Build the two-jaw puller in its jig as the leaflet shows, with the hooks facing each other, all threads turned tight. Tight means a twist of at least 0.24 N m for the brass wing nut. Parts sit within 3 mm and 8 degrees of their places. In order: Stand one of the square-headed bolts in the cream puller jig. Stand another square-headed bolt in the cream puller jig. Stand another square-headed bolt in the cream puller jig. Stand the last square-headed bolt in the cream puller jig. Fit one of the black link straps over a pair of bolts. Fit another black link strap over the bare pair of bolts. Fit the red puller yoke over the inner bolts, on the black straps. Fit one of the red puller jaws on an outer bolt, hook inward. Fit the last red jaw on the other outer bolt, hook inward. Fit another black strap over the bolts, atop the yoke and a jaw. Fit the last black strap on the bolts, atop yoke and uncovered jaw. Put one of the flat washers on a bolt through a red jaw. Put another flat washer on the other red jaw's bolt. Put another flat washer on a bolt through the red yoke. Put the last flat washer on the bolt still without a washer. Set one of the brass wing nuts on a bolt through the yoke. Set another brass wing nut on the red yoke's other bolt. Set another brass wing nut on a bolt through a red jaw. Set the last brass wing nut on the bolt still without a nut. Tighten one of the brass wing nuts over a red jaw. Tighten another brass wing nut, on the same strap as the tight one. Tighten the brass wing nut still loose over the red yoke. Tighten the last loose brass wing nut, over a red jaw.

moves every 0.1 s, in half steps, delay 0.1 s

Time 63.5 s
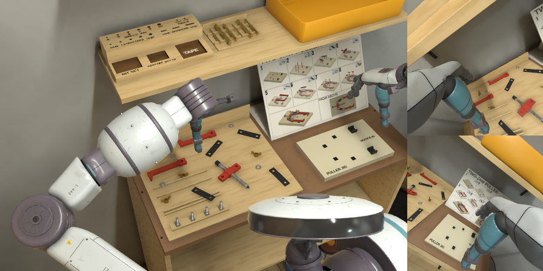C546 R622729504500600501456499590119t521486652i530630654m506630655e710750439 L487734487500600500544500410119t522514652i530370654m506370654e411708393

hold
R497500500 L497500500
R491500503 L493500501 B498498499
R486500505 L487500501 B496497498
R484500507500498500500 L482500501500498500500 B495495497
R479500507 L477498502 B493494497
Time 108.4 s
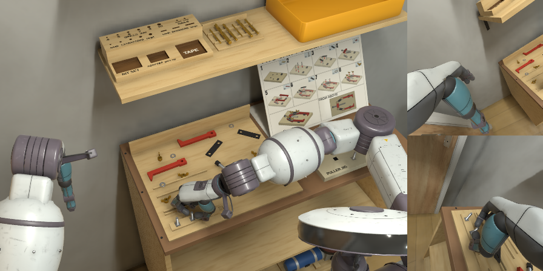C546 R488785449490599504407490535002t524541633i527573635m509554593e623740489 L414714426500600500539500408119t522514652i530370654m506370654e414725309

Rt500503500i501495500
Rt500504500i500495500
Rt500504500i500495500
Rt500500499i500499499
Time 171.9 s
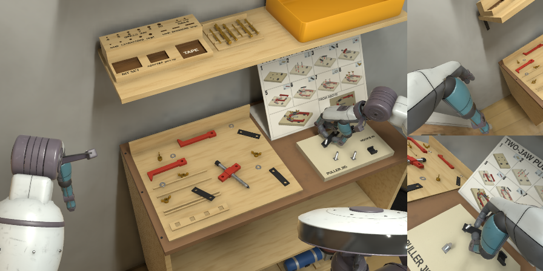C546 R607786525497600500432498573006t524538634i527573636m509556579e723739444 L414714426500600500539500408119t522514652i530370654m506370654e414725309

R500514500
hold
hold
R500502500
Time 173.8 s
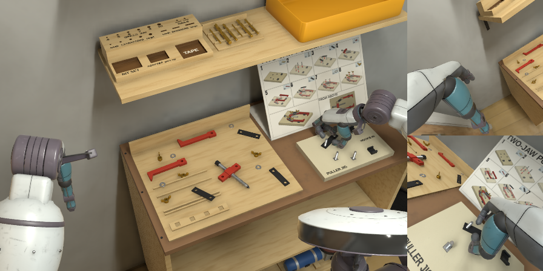C546 R607786525497600500432498573014t524535634i525585636m509554591e723739444 L414714426500600500539500408119t522514652i530370654m506370654e414725309

R499448501
R499446501i500498500
R500456500
R501474501e497488503
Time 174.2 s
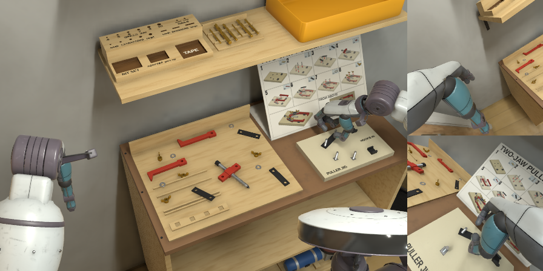C546 R607775525496600500432497573012t524535634i526582636m509554592e722737445 L414714426500600500539500408119t522514652i530370654m506370654e414725309

hold
R500500500
hold
R499498499t500499500
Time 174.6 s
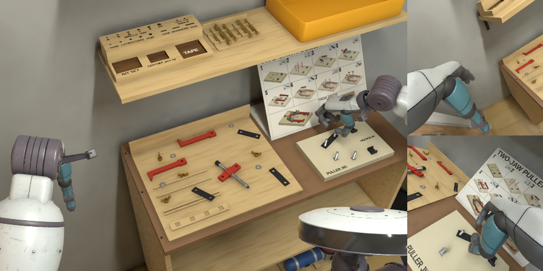C546 R607773525497600500432498573012t524535634i526582635m509554592e722736445 L414714426500600500539500408119t522514652i530370654m506370654e414724308

R492496494500508500500
R483494486500518500500
R475496477500528500500
R469498474501534499500
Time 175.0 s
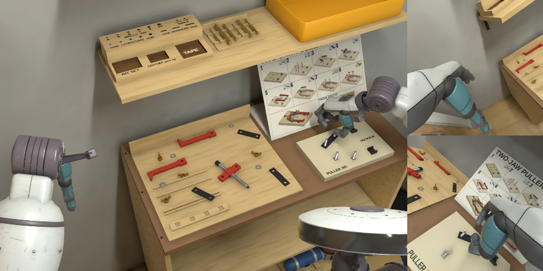C546 R604773522496600500441498581013t524535634i526582636m509554592e721736446 L414714426500600500539500408119t522514652i530370654m506370654e414724308

R467500471501536499500
R467500471501536499500
R467500471500536497500e470494535
R467500471500536497500e463488539
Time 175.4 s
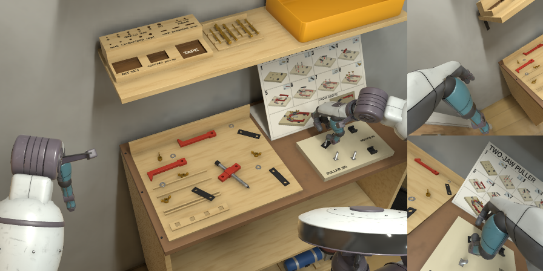C546 R597773516497600501465498594013t524535634i526582636m509554592e716735452 L414714426500600500539500408119t522514652i530370654m506370654e414725309

R465498473500536497500
R466498474500536497500
R467502471500536497500
R467502471500536497500
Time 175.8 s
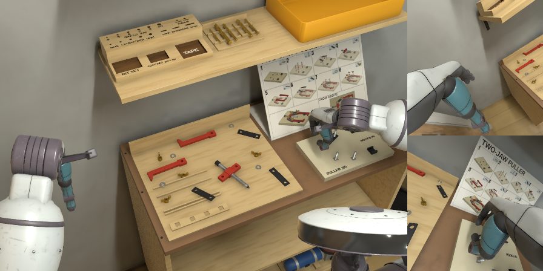C546 R591772511498600502489498599013t524535634i526582635m509554592e707734461 L414714426500600500539500408119t522514652i530370654m506370654e414725309

R467500471500536497500
R467500471501538496500
R467500471501538496500e426486550
R465500473500536497500e421474545
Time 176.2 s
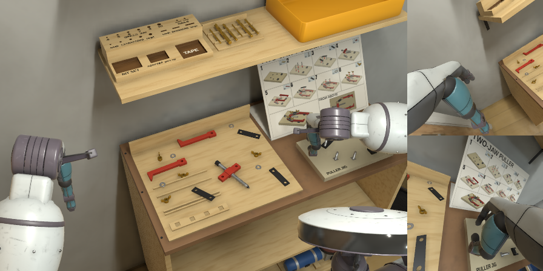C546 R583772504499600504520496598013t524535634i526582635m509554592e693733471 L414714426500600500539500408119t522514652i530370654m506370654e414725309

R465500473499536496500e422466543
R465500470499536496500e420458538
R465500470499536496500e423446533
R467502471497536497500e423426524 Le500502500
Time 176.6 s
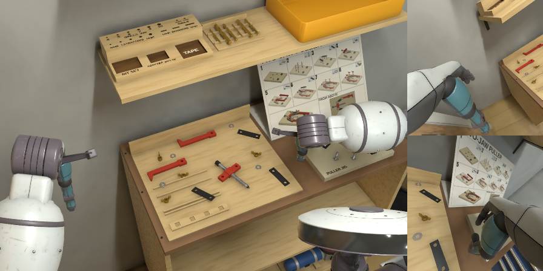C546 R576772497501600504546496589013t524535634i526582636m509554592e677724479 L414714426500600500539500408119t522514652i530370654m506370654e414725309

R465500473499536499500e421412516
R466498474500536497500e421410510
R467498471499536496500e415422507
R468500473499538499500e421438504
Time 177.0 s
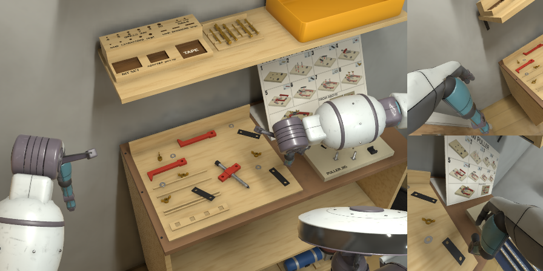C546 R569772491503600504568495573013t524535634i526582636m509554592e660707481 L414714426500600500539500408119t522514652i530370654m506370654e414725309

R468504473499536499500e428450503
R471512475500534497500e429458502
R480528483499522499500e446470499
R490540493499510499500e470478498
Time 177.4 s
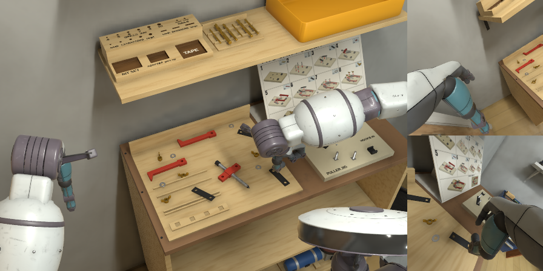C546 R563776486504600503583495555013t524535634i526582636m509554592e646698482 L414714426500600500539500408119t522514652i530370654m506370654e414725309

R497530497e484488498
hold
hold
hold
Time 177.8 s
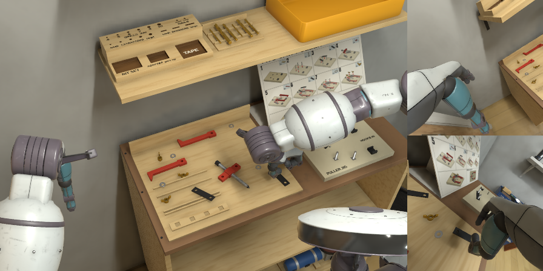C546 R563779486504600503584495554013t524535634i526582636m509554592e644696481 L414714426500600500539500408119t522514652i530370654m506370654e414725309

R491520506e484490498
R483540511500498500500e470484498
R484544510e472498502
R491538506e483510505
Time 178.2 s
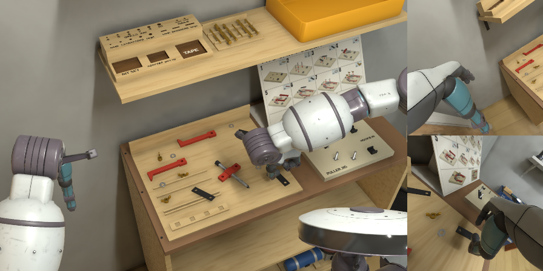C546 R560785487505600503583495555013t524535634i526582636m509554592e639695481 L414714426500600500539500408119t522514652i530370654m506370654e414725309

R497530503
R501520501
R500510500
R500504500
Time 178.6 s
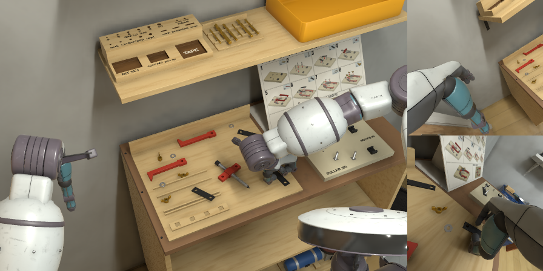C546 R560790488505600503583495555013t524535634i526582636m509554592e638697482 L414714426500600500539500408119t522514652i530370654m506370654e414725309

hold
hold
Rt500502500i500498500
Rt501505500i501495500
Ri501495500
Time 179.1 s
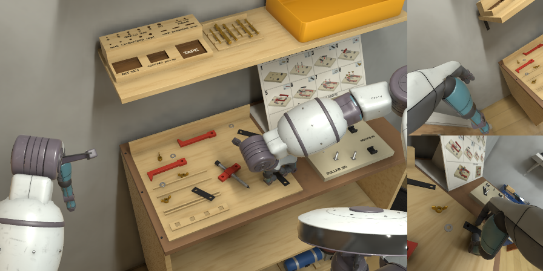C546 R560791488504600503583495555012t524535633i526581636m509554592e638697482 L414714426500600500539500408119t522514652i530370654m506370654e414725309

Rt500503500i501495500
Ri501495500
Rt499501500i500495500
Rt500498499i500499499
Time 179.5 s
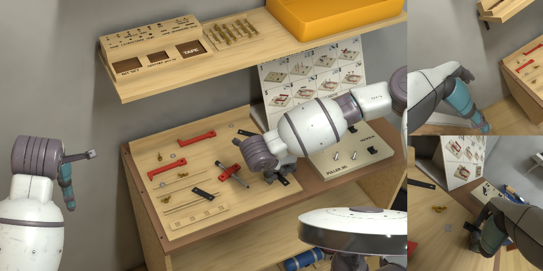C546 R560791488504600503583495555005t524539634i527575636m509554592e638697482 L414714426500600500539500408119t522514652i530370654m506370654e414725309

Rt500503498i500497498m500500499
Rt501507496i501493496m500500496
Rt502510496i502491496
Rm500500496
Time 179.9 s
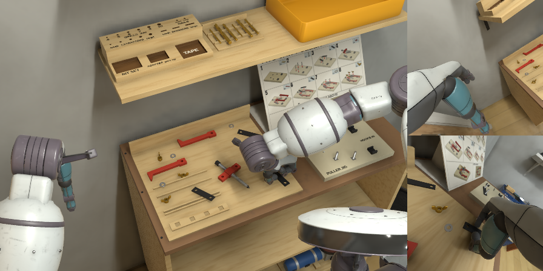C546 R560791488504600503583495555005t524538633i527574635m509554589e638697482 L414714426500600500539500408119t522514652i530370654m506370654e414725309

R500494500t501511495i502490495m500500496
R500488500m500500496
R500482500t501512495i501490495m500500496
R500476500m500500496
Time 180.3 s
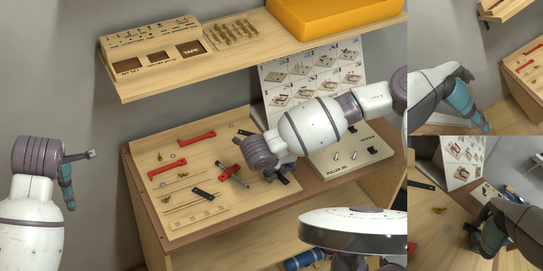C546 R560788488504600503583495555005t524538633i527574635m509554584e638696482 L414714426500600500539500408119t522514652i530370654m506370654e414725309

R500472500
R500472500m500500496
R500482500
hold
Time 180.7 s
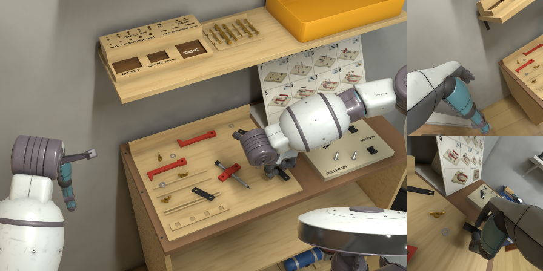C546 R560783488504600503583495555005t524538633i527574635m509554579e640694481 L414714426500600500539500408119t522514652i530370654m506370654e414725309

Rm500502499
hold
R500494500
R500472500e506478492
R506452503500498500500
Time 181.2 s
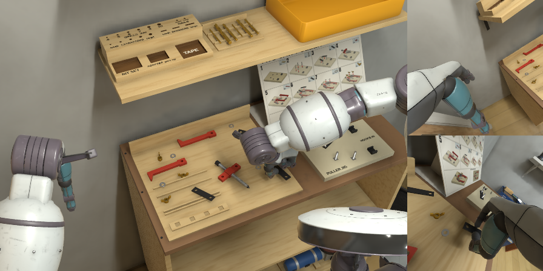C546 R560781488504600503583495555006t524538633i527574635m509556579e640692480 L414714426500600500539500408119t522514652i530370654m506370654e414725309

R528450509500486500500
R554466515499474501500
R570482521500466503500
R576494521500464503500e614510474
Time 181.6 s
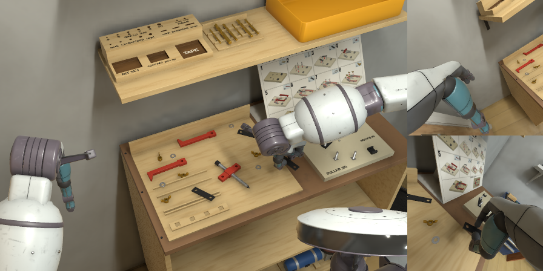C546 R569773491503600503573495568006t524538633i527574635m509556579e656690477 L414714426500600500539500408119t522514652i530370654m506370654e414725309

R573500521499464501500e616512468
R572500520499464501500
R572500520500464503500e628554462
R573500521500464503500e632584461
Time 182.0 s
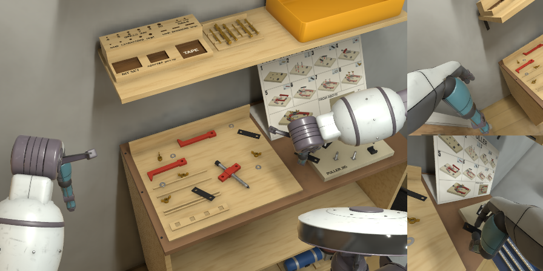C546 R587773496501600503549497587006t524538633i527574635m509556579e682696469 L413714426500600500539500408119t522514652i530370654m506370654e414725309

R576502521501466501500e627586452
R575502522501466501500e621582441
R572500522500464503500e614588431
R573500521500464503500e610588421
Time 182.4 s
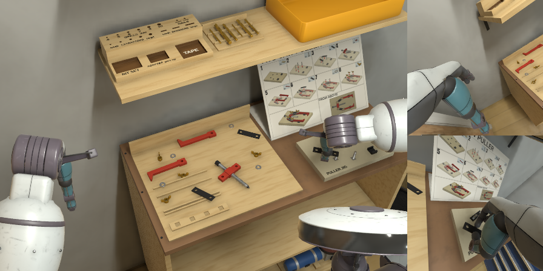C546 R601773500500600503527497596006t524538633i527574635m509556579e708715457 L414714426500600500539500408119t522514652i530370654m506370654e414725309

R573500521500466503500
R569502519500468503500
R549514514500476503500
R527524507500486503500
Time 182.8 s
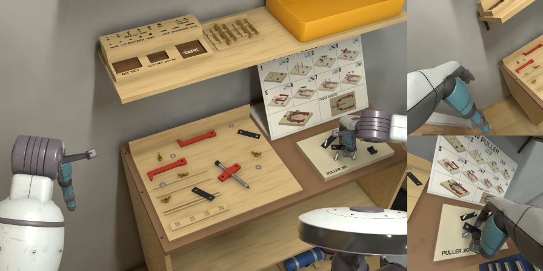C546 R615775504498600502503498600006t524538633i527574635m509556579e725727441 L414714426500600500539500408119t522514652i530370654m506370654e414725309

R510520504
hold
hold
hold
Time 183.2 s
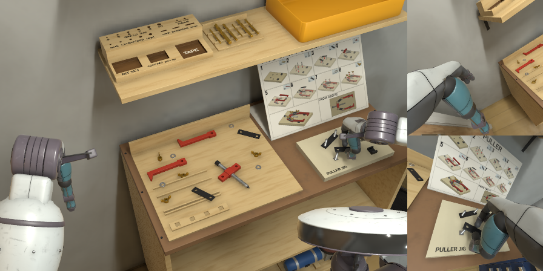C546 R616777505497600502502498600006t524538633i527574635m509556579e727729439 L414714426500600500539500408119t522514652i530370654m506370654e414725309

R500506500
R500514500
R499516499500502500500
R499514499
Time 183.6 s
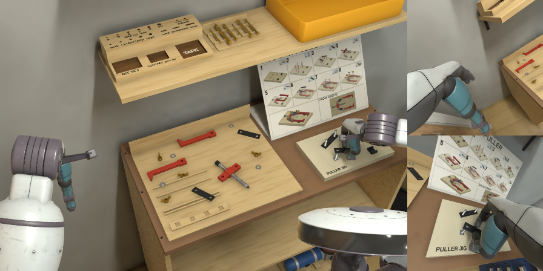C546 R616779505497600502503498600006t524538633i527574635m509556579e727729439 L414714426500600500539500408119t522514652i530370654m506370654e414725309

R500508500
hold
hold
hold
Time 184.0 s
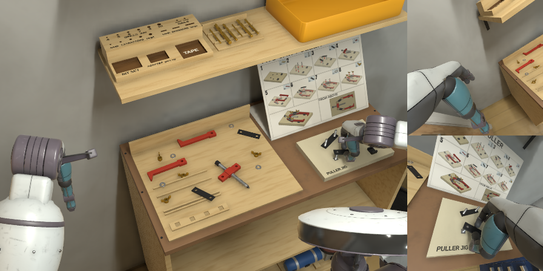C546 R616780505497600502503498600006t524538633i527574635m509556579e726729439 L414714426500600500539500408119t522514652i530370654m506370654e414725309

R500510500
R500520500
R501524499
R501524499
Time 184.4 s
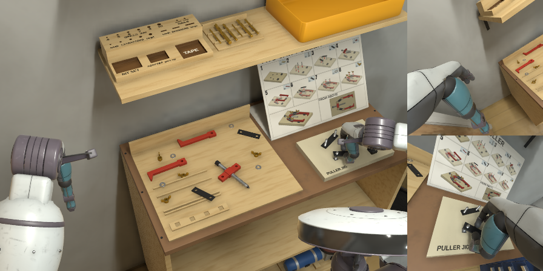C546 R616783505497600502503498600006t524538633i527574635m509556579e727730439 L414714426500600500539500408119t522514652i530370654m506370654e414725309

R500522500
R499518499
R499512499
R500504500
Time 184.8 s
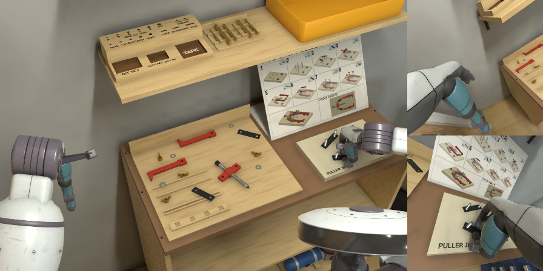C546 R616787505497600502503498600006t524538633i527574635m509556579e727731439 L414714426500600500539500408119t522514652i530370654m506370654e414725309

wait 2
Rt501506498i501495498
Rt500499500i500499500
Ri500501500
hold
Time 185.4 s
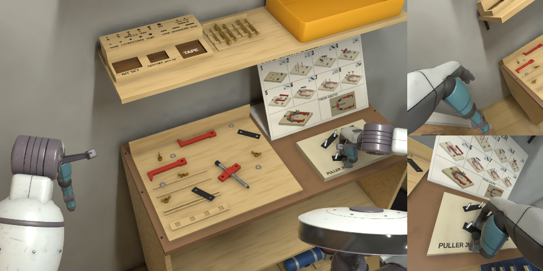C546 R616787505497600503503498600007t524538634i527574636m509556579e727731439 L414714426500600500539500408119t522514652i530370654m506370654e414725309

Rt500498500i500502500
Rt500496500i499506500m500499506
Ri499506500m500498509
Rt500499500m500498509
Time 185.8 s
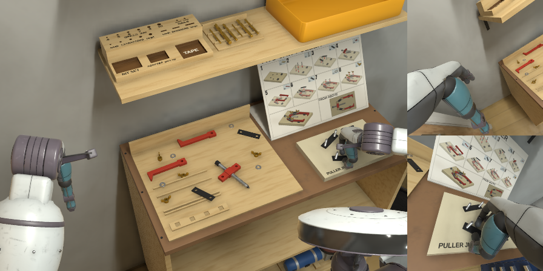C546 R616787505497600503503498600012t524535633i526579636m509555584e727731439 L414714426500600500539500408119t522514652i530370654m506370654e414725309

Ri500502500m499500507
Rm499500505
R500494500
R500482500m500500502
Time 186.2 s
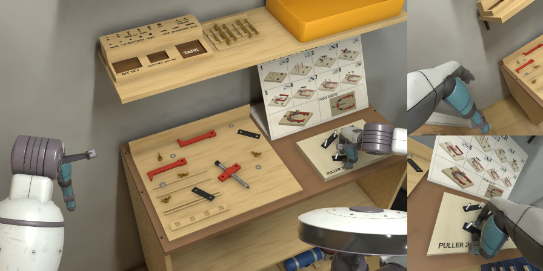C546 R616786505497600503503498600012t524535633i526581636m508554592e727731439 L414714426500600500539500408119t522514652i530370654m506370654e414725309

R500466500
R500454500
R499448501
R499450501e497480500
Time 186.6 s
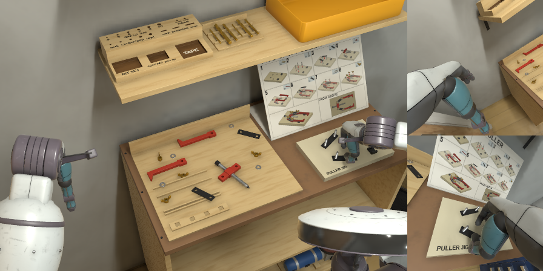C546 R616776505497600503503497600012t524535633i526581636m508554592e726729439 L414714426500600500539500408119t522514652i530370654m506370654e414725309

R499464501e499484501
R500482500
hold
hold
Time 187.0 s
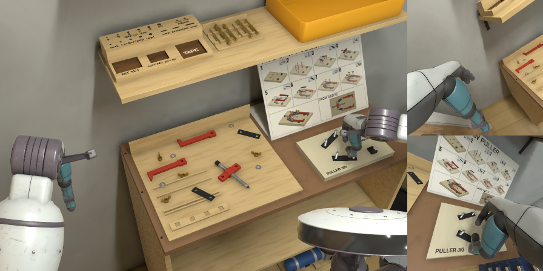C546 R616773505497600503503498600012t524535633i526581636m508554592e726727439 L414714426500600500539500408119t522514652i530370654m506370654e414725309

hold
R472496497500506500500t500497500i499503500
R442494492500514500500t501493500i499507500
R413498487499520499500t501491500i499510500
R396502484499524499500t500489504i498511503e394446600
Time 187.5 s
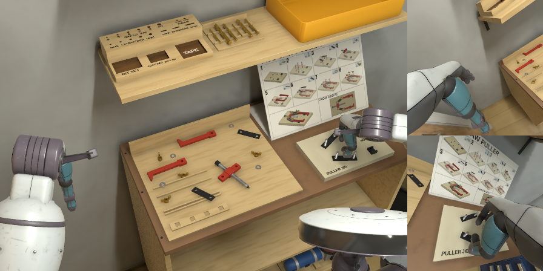C546 R608772503497600503510498599019t524531633i525586636m508554592e717722450 L414713426500600500539500408119t522514652i530370654m506370654e414725309

R388500486499526499500t497489510i497511509e375440601
R387498484499526499500t496489514i497509513e364450595
R389500483499526499500t498491514i499506514e360460585
R390500484499526499500t501491510i499508510e356462573
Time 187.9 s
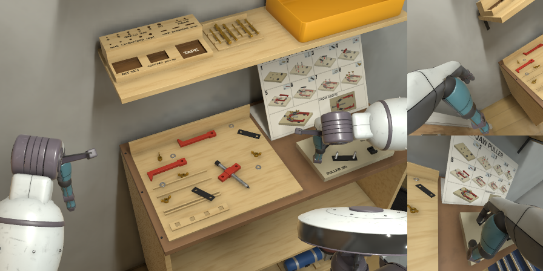C546 R584772500498600502529499596040t521517645i522600647m508554592e689712471 L414714426500600500539500408119t522514652i530370654m506370654e414725309

R390500484499526499500t503489506i500511505
R389500483499526499500t501489502i500512501e352474551
R389500483499526499500t502489500i500511500e350454534
R390500484499526499500t502492500e350448520
